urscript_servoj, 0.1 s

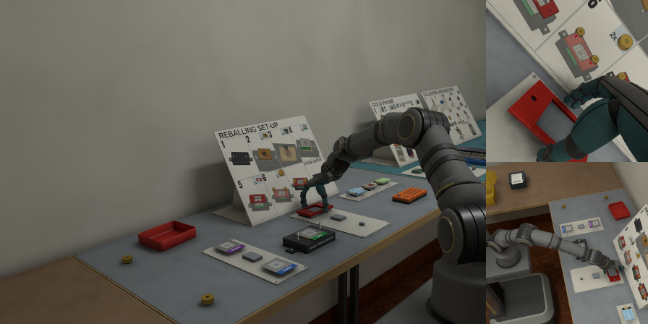R joints 42 47 19 70 9 33 -38, 604 -238 25, 0 0 -100, 100 0 0, 68, tips 13 0 105, 18 80 105, 3 82 105. Torso joints 391. Base. Camera -229 838 487, 71 -67 -23, -69 -72 -5
servoj([0.7260, 0.8129, 0.3347, 1.2193, 0.1562, 0.5808, -0.6642])
rq_move(40)
set_thumb([0.013, 0.000, 0.105])
set_index([0.018, 0.080, 0.105])
set_middle([0.003, 0.082, 0.105])
set_torso([0.391])
set_base([0.000, 0.000, 0.0000])

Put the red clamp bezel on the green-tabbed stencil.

servoj([0.7264, 0.8147, 0.3350, 1.2217, 0.1566, 0.5759, -0.6655])
rq_move(42)
set_thumb([0.013, -0.001, 0.105])
set_index([0.018, 0.079, 0.105])
set_middle([0.003, 0.080, 0.105])
set_base([0.000, 0.000, -0.0005])
